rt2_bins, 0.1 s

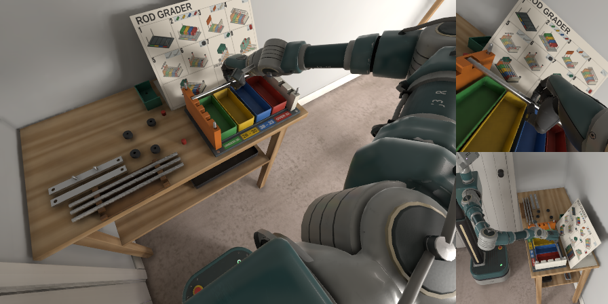R 592 -349 83, 23 8 -97, 97 9 24, 1, tips 18 35 106, 18 57 108, 6 45 63, -10 43 57, -22 42 51. Base. Head -32 59. Camera 111 -42 562, 44 -27 -86, -53 -85 0

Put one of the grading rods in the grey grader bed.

0 128 128 127 129 128 128 255 128 128 128 128 128 128 128 128 128 128 128 128 128 128 128 128 128 128 128 128
